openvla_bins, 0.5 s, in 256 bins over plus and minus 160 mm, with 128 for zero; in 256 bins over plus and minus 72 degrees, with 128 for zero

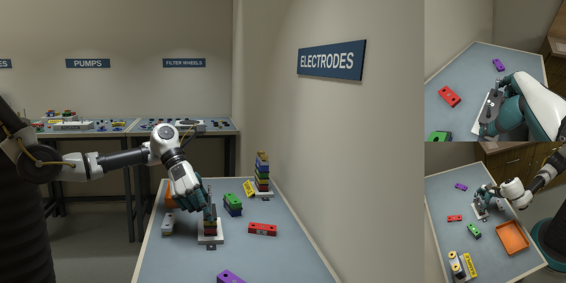R -9 171 759, 53 81 25, 6 25 -97, 61, tips 15 -5 125, 15 99 125, 6 43 74, -10 40 66, -22 39 60. Base. Camera 432, 0 -97 -26

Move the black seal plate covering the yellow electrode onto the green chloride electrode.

128 132 129 128 128 128 142 128 132 128 128 124 128 128 128 128 128 128 128 128 128 128 128 128 128
